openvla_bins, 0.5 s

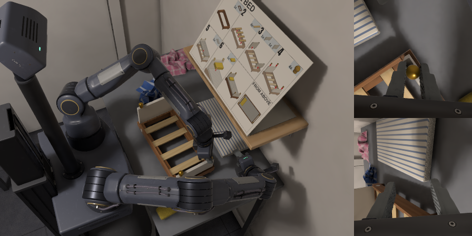R 244 162 1324, -23 -31 92, 34 86 37, 50. L 130 155 1292, 25 61 76, -16 79 -59, 18. Base. Camera 2019, 1 -59 -81

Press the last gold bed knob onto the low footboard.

128 128 128 128 128 128 115 129 128 127 127 128 128 82 128 128 128
